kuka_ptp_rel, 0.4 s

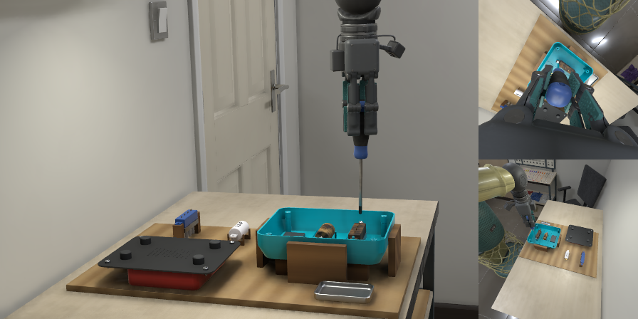R joints 143 29 64 118 -47 -75 56, 536 -2 1113, 0 1 -100, -28 96 1, 31. Torso joints 527. Base. Camera 394 1362 1339, 25 -95 -20, -97 -25 -4

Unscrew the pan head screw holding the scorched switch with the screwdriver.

PTP_REL {A1 9.08, A2 -4.92, A3 -10.43, A4 -0.03, A5 7.96, A6 6.80, A7 42.98}
GRIP(0.0)
